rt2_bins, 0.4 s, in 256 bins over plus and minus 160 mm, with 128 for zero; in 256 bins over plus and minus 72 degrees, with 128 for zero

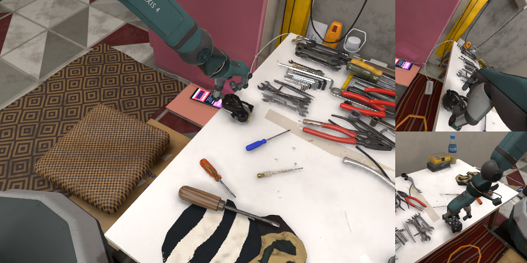R 669 -244 453, 2 -1 -100, 92 -39 2, 26, tips 16 18 110, 16 75 109, 6 44 73. Camera 80 -556 1086, 53 37 -76, 58 -82 0

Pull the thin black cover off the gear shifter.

0 128 128 128 128 128 128 173 128 124 126 128 133 128 128 128 131
